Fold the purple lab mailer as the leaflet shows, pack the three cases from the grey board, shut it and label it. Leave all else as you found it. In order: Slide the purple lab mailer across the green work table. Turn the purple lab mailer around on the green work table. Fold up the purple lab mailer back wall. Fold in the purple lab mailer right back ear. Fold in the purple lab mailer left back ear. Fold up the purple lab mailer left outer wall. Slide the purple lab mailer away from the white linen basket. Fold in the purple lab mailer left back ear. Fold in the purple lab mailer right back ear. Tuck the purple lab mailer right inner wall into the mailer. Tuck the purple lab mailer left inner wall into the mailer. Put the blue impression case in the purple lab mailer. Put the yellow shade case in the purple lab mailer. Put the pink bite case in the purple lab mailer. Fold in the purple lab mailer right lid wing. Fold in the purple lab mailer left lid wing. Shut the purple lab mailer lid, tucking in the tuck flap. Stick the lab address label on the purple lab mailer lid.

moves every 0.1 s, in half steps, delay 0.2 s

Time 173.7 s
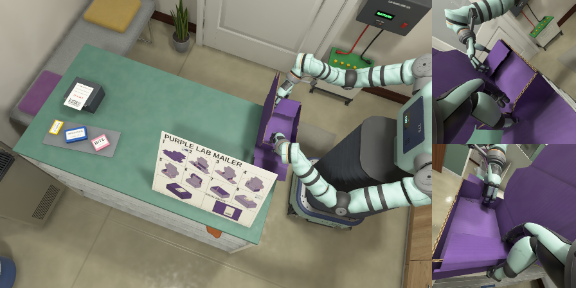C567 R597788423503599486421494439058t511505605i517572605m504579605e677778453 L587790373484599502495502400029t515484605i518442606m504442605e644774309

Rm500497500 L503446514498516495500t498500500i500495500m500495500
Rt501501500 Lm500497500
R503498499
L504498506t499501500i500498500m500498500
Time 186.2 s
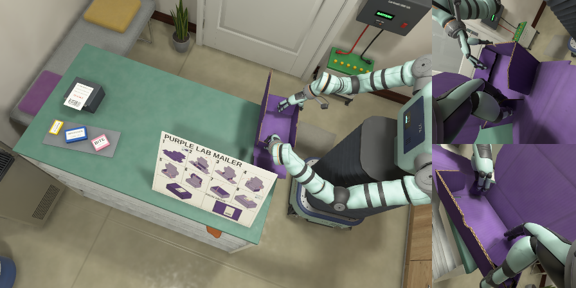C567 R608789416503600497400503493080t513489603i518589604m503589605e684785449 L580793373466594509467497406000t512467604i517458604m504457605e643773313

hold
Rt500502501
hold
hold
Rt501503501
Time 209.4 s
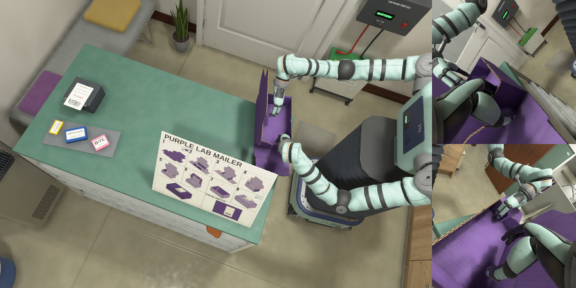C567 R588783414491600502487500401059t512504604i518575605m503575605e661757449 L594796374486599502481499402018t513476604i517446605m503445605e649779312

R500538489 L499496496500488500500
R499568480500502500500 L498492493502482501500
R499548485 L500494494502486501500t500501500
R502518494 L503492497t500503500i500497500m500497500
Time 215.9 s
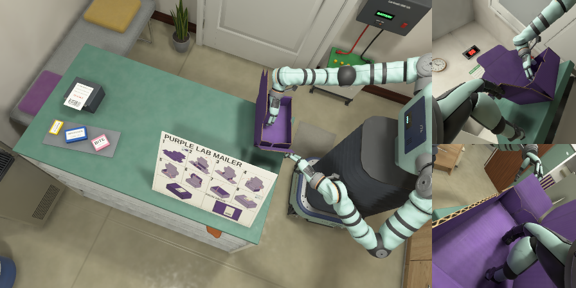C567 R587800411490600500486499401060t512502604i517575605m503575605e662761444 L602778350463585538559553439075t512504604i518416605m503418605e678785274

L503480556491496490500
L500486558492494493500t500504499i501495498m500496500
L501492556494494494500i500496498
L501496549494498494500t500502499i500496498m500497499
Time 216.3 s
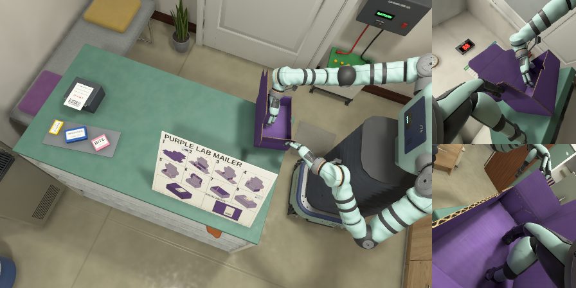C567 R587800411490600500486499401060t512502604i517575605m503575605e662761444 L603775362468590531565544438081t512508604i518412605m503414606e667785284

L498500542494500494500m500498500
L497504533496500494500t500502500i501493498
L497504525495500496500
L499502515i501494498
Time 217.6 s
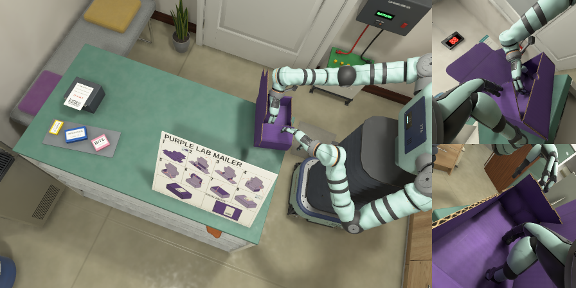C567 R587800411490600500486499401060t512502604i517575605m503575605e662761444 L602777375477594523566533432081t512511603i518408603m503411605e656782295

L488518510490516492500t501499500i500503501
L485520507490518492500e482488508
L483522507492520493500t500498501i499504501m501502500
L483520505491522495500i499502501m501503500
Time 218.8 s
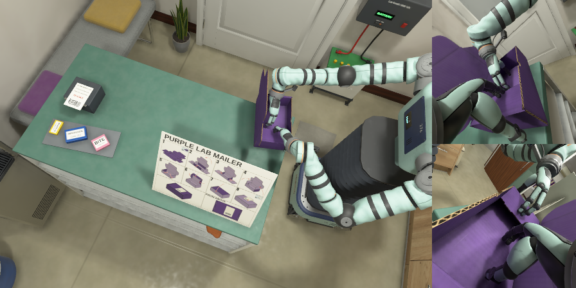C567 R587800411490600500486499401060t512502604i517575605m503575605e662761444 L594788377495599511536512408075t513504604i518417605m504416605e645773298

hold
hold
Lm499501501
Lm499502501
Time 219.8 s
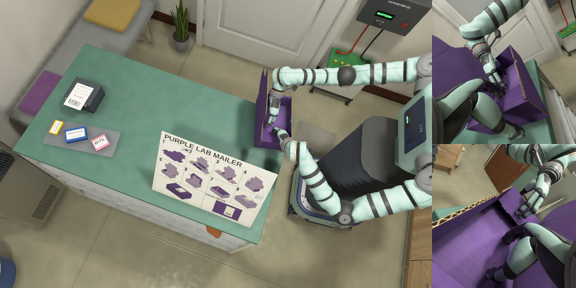C567 R587800411490600500486499401060t512502604i517575605m503575605e662761444 L592791377498600507524508403068t513499605i518421606m504418605e643770300

L487510495496520499500t500496500
L487510495494520498500
L489508496494516500500t500497500i499504500m499504500
L493504495496512501500t500497500i499505500
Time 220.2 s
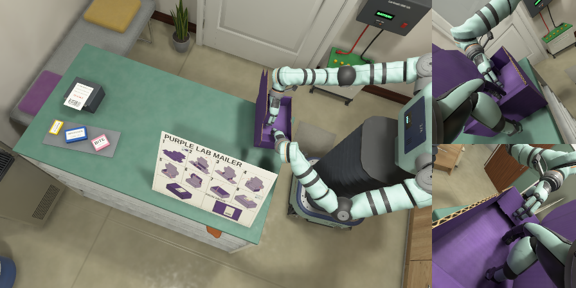C567 R587800411490600500486499401060t512502604i517575605m503575605e662761444 L590793376500600505508505400059t513493605i518423606m504421605e640767304

L493502495497512501500t500497499m500504500
L493504495496512501500t500497499i500505500m500504500
L493502495496510499500t500497499i500506500m500504500
L493502495498510499500t500496500i500507500m500505500
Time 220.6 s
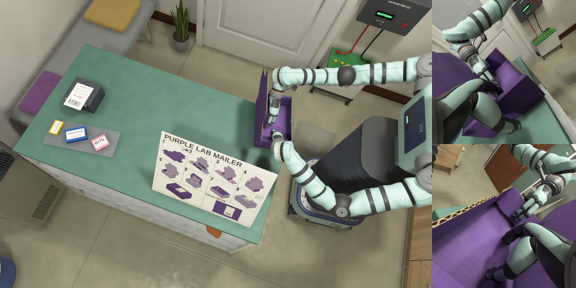C567 R587800411490600500486499401060t512502604i517575605m503575605e662761444 L588794375500600501496501400053t513490605i518425605m504424605e638765305

Lt500496500i500507500m500505500
L498498499t500496500i500507500m500505500
L498496499t500497500i500507500m500505500
L498496499t500497500i500507500
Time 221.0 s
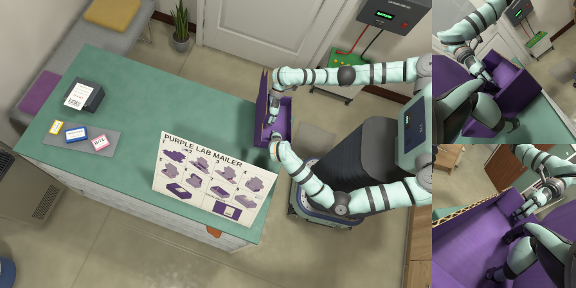C567 R587800411490600500486499401060t512502604i517575605m503575605e662761444 L587794374500600501492501400046t513486604i518428605m504428605e638764306

L498496499t500497500m500504500
Lt500497499i499507499m500504499
L498498499498500499500t500497499m500504499
Lt500497499i500507499m500504499
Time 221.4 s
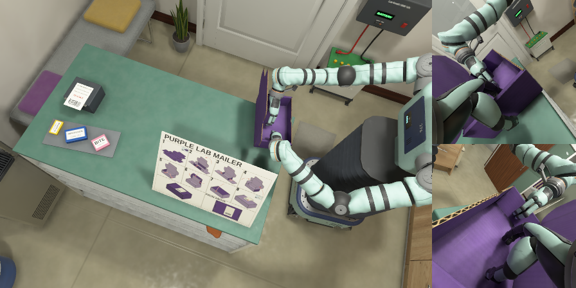C567 R587800411490600500486499401060t512502604i517575605m503575605e662761444 L587794374500600501492501400038t513482604i518432606m504431605e637764306

Lt500498500m500504500
Lt500498500
Lt500498500i500505500m500503500
Lt500498500i499506500m500503500
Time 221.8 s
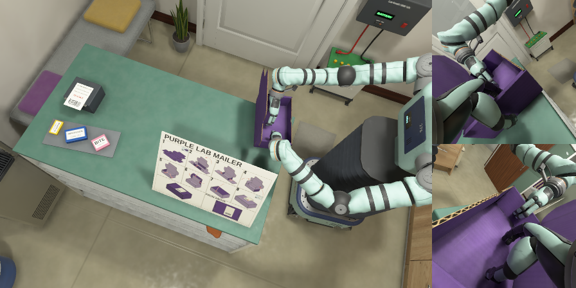C567 R587800411490600500486499401060t512502604i517575605m503575605e662761444 L587794374500600500491500400032t513479603i518435605m504435605e637764307

Lt500498500m500503500
Lt500498500i500506499m500503500
Lt500496500i500507499m500504500
Lt500495499i500508499m500505499
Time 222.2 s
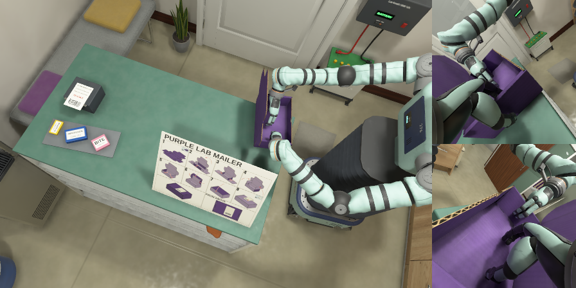C567 R587800411490600500486499401060t512502604i517575605m503575605e662761444 L587794374500600500491500400028t513477603i518437605m504436605e637764307

Lt500494499i500508499
Lt500494499i500509499m500505499
Lt500494499i500510498m500506499
Lt500493498i499510498m500506499
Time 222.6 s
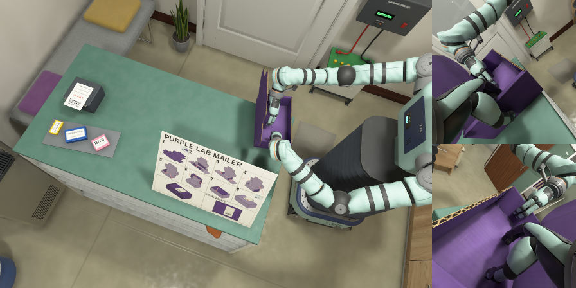C567 R587800411490600500486499401060t512503604i517575605m503575605e662761444 L587794374500600500491500400020t513472603i518440605m504439605e637764307

Lt501492497i499512497m500507498
Lt501491497i499513497
Lt501490497
Lt501489496i500513496m500507498
Lt501488496i500514496
Lt501487495m500508498
L498500499500500500500t501486495i499515496
Lt501485494
Lt502483493i499516495
hold
L498500499t502482492i500517494m500509497
Lt502481492i500518494
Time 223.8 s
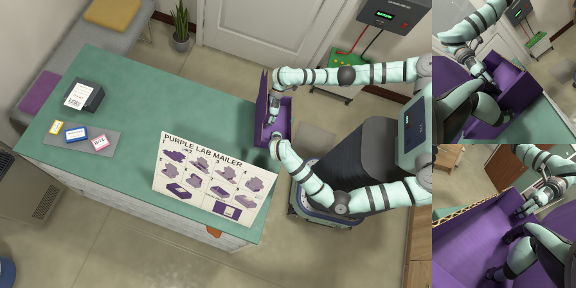C567 R587800411490600500486499401060t512503604i517575605m503575605e662761444 L587794375500600500491500400017t513471603i517442605m503441605e637764307

Lt502480491
Lt502479491i499518494m501509497
Lt501484494i499513496m500507498
L499500496t500495498i500504499m500502499
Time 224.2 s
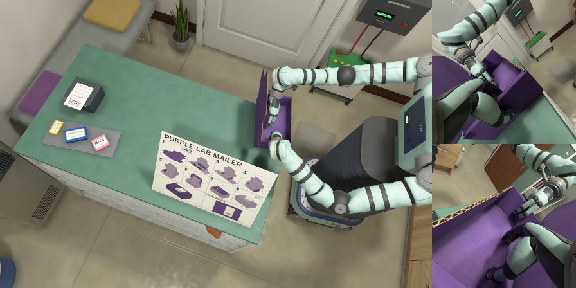C567 R587800411490600500486499401060t512503604i517575605m503575605e662761444 L587794375500600500491500400017t513471603i518442605m504442605e637764307

L498500493t500497500m500502500
Lt502485495i499513496m501507498
Lt503474488i499523492m501513496
Lt504471485i499525491m500515495
hold
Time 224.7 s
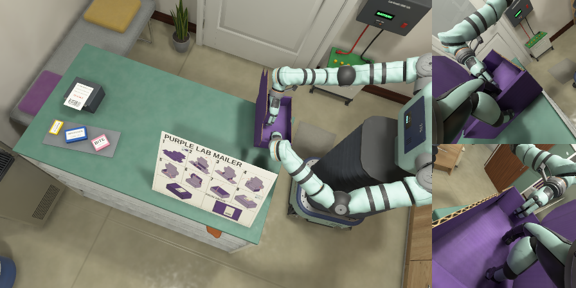C567 R587800411490600500486499401060t512503604i517575605m503575605e662761444 L587794374500600500491500400017t513470603i518441605m504440605e637764306

hold
Lm501511495
Lt504473485i499520492m501510496
hold
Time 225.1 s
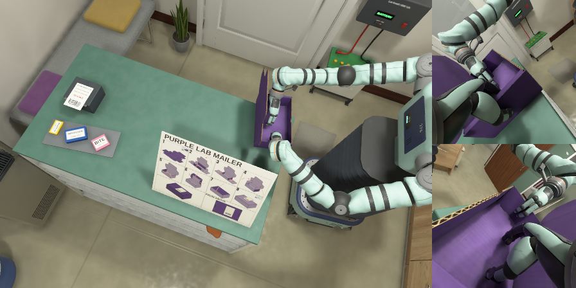C567 R587800411490600500486499401060t512502604i517575605m503575605e662761444 L587794373500600500491500400004t514465602i518450603m503448603e637764306

L499498502501500504500t503477488i498515494m500506498
L499504502503500516500t501482492i496511496m500504499
L497508501508500526500t501485494i496509497m500503499
L495514502508502531500t500488495i498507498m500502499
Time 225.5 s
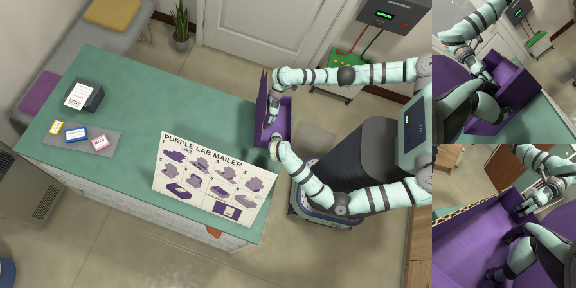C567 R587800411490600500487499401060t512502604i517575605m503575605e662761444 L587794373497600500492500400004t514466602i520450604m504449603e638765305

L492518504507502532500t500490496i499506498m500502499
L490520503507500532500t500491497i499505499
L490520503508500531500t499492497m500501500
L490520503508502526500t499493498i500504499
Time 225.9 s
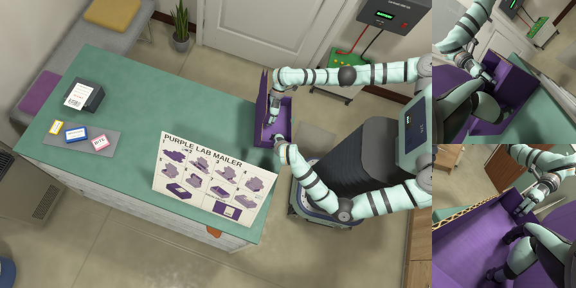C567 R587800411490599500486499401060t511502604i516575605m503575605e662761444 L586795374473596506490504401005t515466602i518449604m504448603e645773300

L492520504506502519500
L495518502503500510500i500503499
L496520501501500503500i500502499m499500500
L496524501
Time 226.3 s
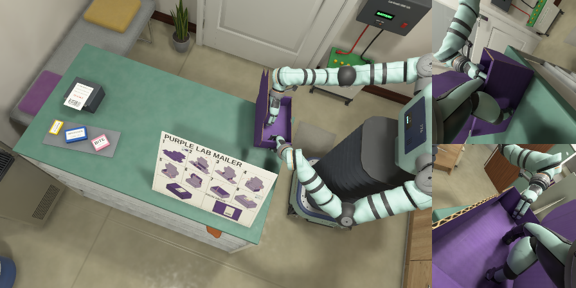C567 R587800411490599500486499401060t511502604i517575605m503575605e662761444 L585798374458590511488507401006t514467603i518450604m504449604e649777299

L496524501502502501500t501492497i500503499
L494524500
Lm501500500
hold
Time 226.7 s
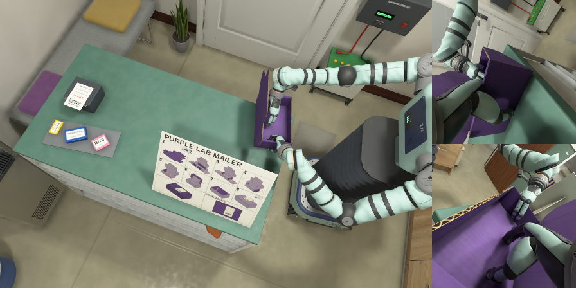C567 R587800411490599500486499401060t511503604i516575605m503575605e662761444 L585799374458590511489507401007t512469603i518451604m503449604e649778299

hold
hold
R497502503503498499500 Lt502488496i500504499m500501500
R494476506503496499500t502501501 Lt503478490i499511496m500504498
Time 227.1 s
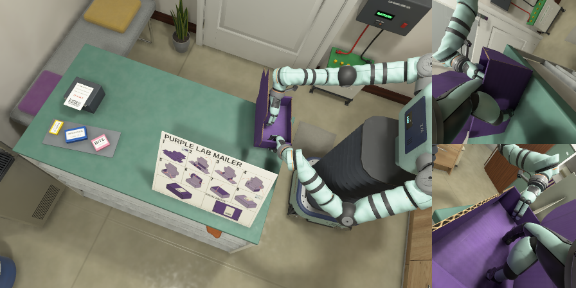C567 R587800411490599500486499401060t511503604i516575605m503575605e662761444 L585799374458590511489507401007t512469603i518451604m504448604e649778299

R492438504t501499500i501500500m500501500 L494520498t505471484i499515493m500507497
R498410499m500502500 L496516499i499516492
R513406505499502497500t500495500i500505500m500505500 L496510499t505471484i500517492m500507497
R530414511499504497500t500495500m500505500 L496504501
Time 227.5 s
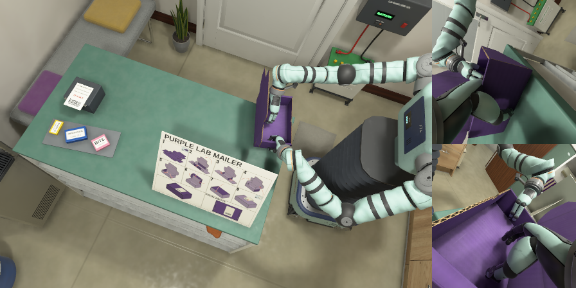C567 R586791411490599501488500401059t512503604i517575605m503575605e660757446 L585799374458590512489507401004t513467603i516451604m504450603e649778299

R554436522497506497500 L497500501
R575458529495508496500 L498498499
R590478534495510496500 L493498489
R596488535496510494500 L485498477501502503500
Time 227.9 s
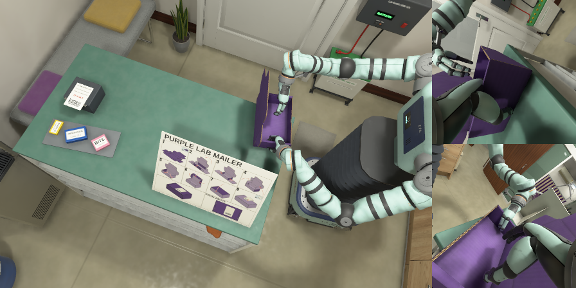C567 R595774415491600500484499401069t512499604i517580605m503580605e665760457 L584799374458590512488507401004t512466603i516451604m504450603e649777299

R596492535496510494500 L481498470501504503500
R594494534496510494500 L478498467501504503500t503478489i501514494m500506498
R594496534494510494500e567522556 L479498469499502502500t501492497i501505498m500502499
R593496536495510492500e571518551 L485498477495500502500t500501500i500499500m500499500
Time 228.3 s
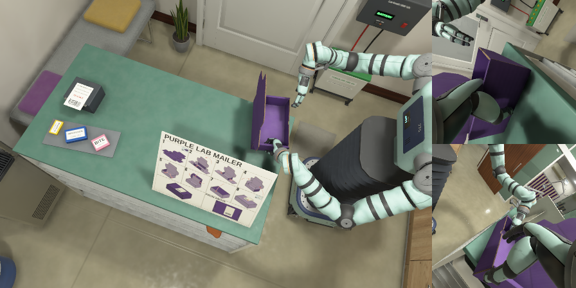C567 R618771424493600498475496403069t512498604i517580605m503580605e680767473 L580798368458590513486508401004t513466603i516450604m504450604e648775296

R595494537496510492500e575510552 L493496489493498502500t500501500i499499500m500499500
R595492537496510494500e580504550 L499494497490496503500t500499500i499500500
R595494537496510494500e586502546 L502492501492496504500t500499500i499500500
R588494532496510494500e582500538 L502490501497498503500t500502500i500497500m500497500
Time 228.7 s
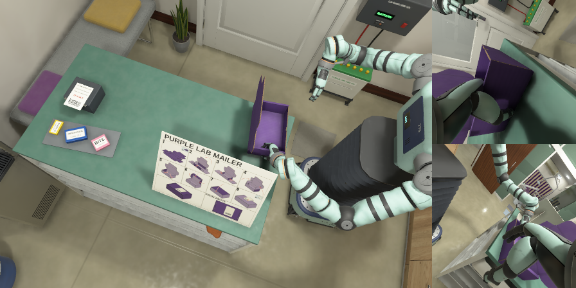C567 R636770431495600496467495406069t512498604i517580605m503580605e697770485 L577798365458590509487503401008t513469603i516449604m504448604e647773295

R555496518 L502492501t500504499i500495500m500495500
L503488499499498504500t500502499i500497500m500497500
L514470497502496507500t500507500i500495500m500496500e508506490
L530448494505496510500t500507501i501496501m500497501e512506479
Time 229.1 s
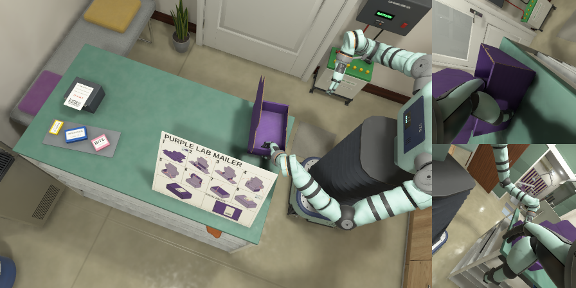C567 R650769437497600494462493408069t512498604i517580605m503580605e708770490 L577796365455589505489500401014t512471603i515445604m503444604e646773295

L544428490506494513500t500509501i502496501m500496501e513500469
L557420489507492509500
R504498499 L571432481509490499500t500507501i501495501m500495501
L580450474510490489500t500504500i501498500m500497500
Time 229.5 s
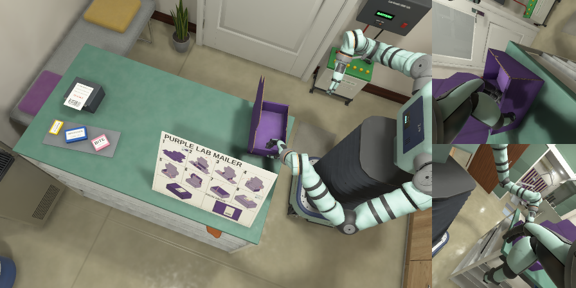C567 R650769437498600494462493408069t512498604i517580605m503580605e708770490 L586782363448585506494503400026t512479604i517441605m503441605e650773288

L584466467509492480500t500507500i500494500m500494500
L583474464510496474500t500502500i500499500m500499500e523486449
L553486477505500481500t500504500i500496500m500496500e515492471
L518496492501500492500
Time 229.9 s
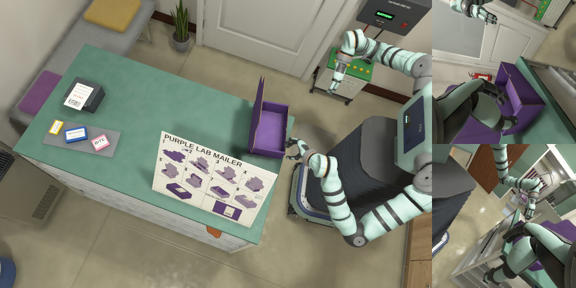C567 R650770437498600494462493408069t512498604i517580605m503580605e708770490 L602774358455589509500510401036t512485604i518437605m503436605e655770276

hold
L507498498499502496500t501502500i500498500m500498500
L531492486499504485500t501503500i500497500m500497500
L551488472498506476500m500498500
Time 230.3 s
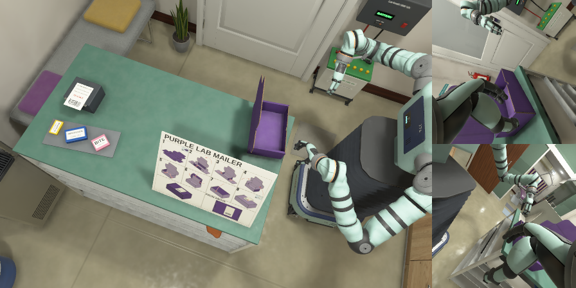C567 R650770437498600494462493408069t512498604i517580605m503580605e708770490 L607773356461592510501511401041t512487604i518434605m503434605e656769275

L538490478499504480500t500503500i500497500m500498500
hold
Li500499500
L505498498499500497500t500502500i500498500m500498500
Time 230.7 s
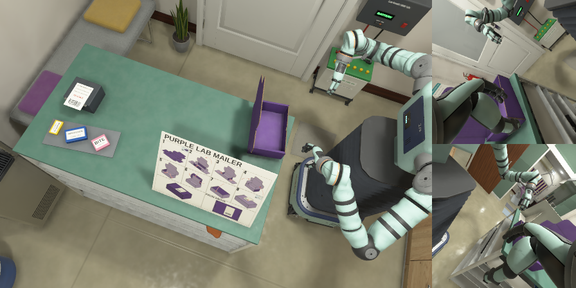C567 R650769437498600494462494408069t512498604i517580605m503580605e708770490 L615772352474596510500511401047t513491604i518431605m503431605e657765269

L530494483498504487500t500503500i500497500m500497500
L551490472498506476500t500502500i500498500
L537492479499504480500t500502500i500498500m500498500e506484483
L519496490500502489500t500502500i500498500m500498500
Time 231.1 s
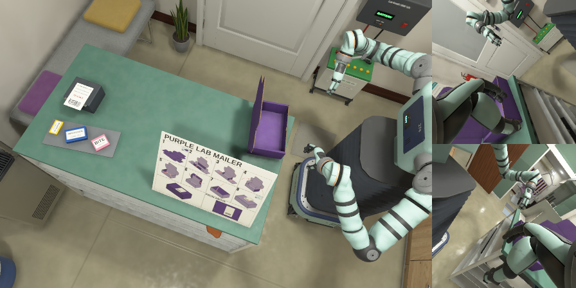C567 R650770437498600494462493408069t512498604i517580605m503580605e708770490 L619771350481598510499510400051t513493604i518429605m503429605e658761265

L530494483498504482500t500504500i500497500m500496500
L548490473497506473500t500502500i500498500m500498500
L537492481498504482500t500503500i500498500m500498500
L515496493498502493500m500499500
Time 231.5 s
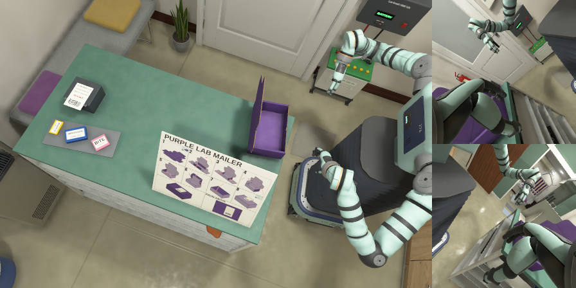C567 R650770437498600494462493408069t512498604i517580605m503580605e708770490 L628770345497600509497509400058t513496604i518426606m503425605e660757261

Lt500501500
hold
hold
hold
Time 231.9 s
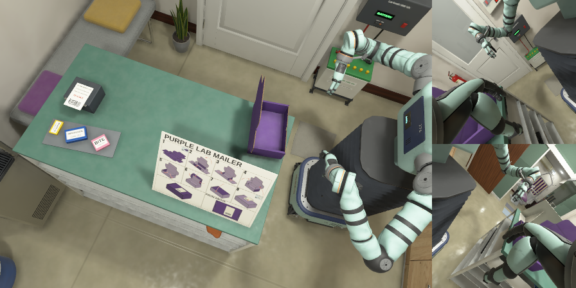C567 R650770437498600494462494408069t512498604i517580605m503580605e708770490 L630770344501600508496508400060t513497604i518425606m503425605e660756260

hold
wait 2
R504496499 L506496500
R506496500 L507496498
hold
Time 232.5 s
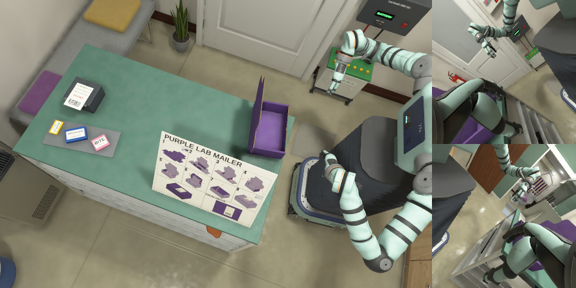C567 R650769437498600494462494408069t512498604i517580605m503580605e708770490 L630770344501600508496508400060t513497604i518425606m503425605e661756260

hold
hold
L502498501
B500504498
B499509495
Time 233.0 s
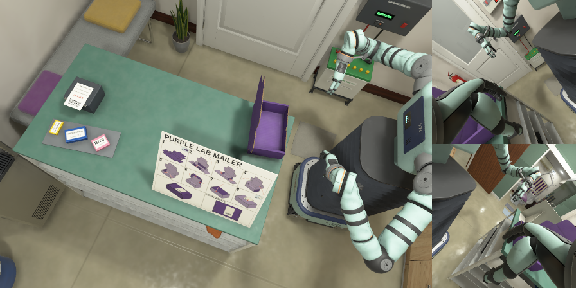C567 R651769437498600494462494408069t512498604i517580605m503580605e709770491 L630770344501600508496508400060t513497604i518425606m503425605e661756260

B498514491
B497520488
B497526485
B497531482
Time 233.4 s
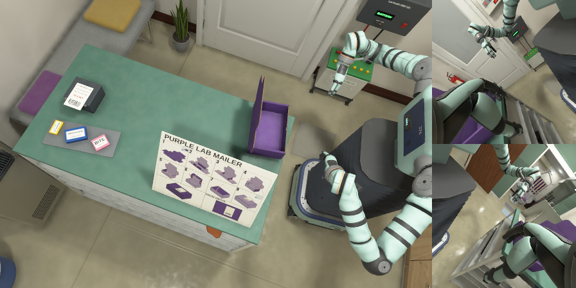C567 R652770433498600494460493409069t512498604i517580605m503580605e711770485 L629770341501600508494508401060t513497604i518425606m503425605e657756255

B496536479
B495540476
B495545474
B495549471
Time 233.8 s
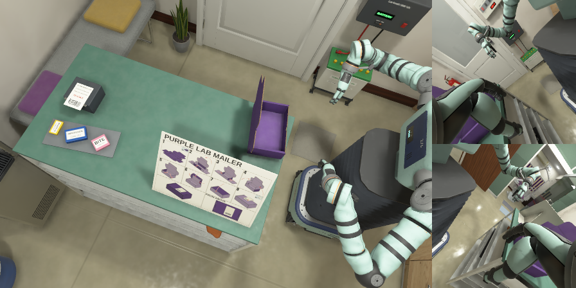C567 R654770420497600494453493412069t512498604i517580605m503580605e717770470 L625770330501600508486508401060t513497604i518425606m503425605e648756245

B494553469
B494557467
B494560465
B494563463
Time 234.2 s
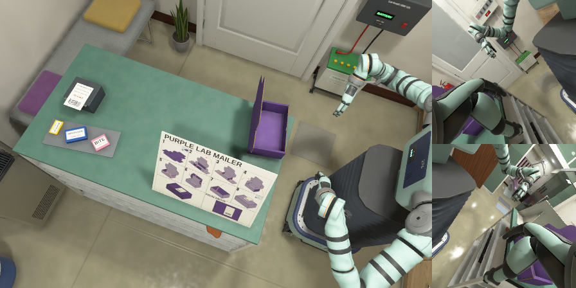C567 R656769405497600494446493416069t512498604i517580605m503580605e723770447 L619770318502600508478508403060t513497604i518425606m503425605e633756230

B494566462
B494567461
B493569459
B493570458
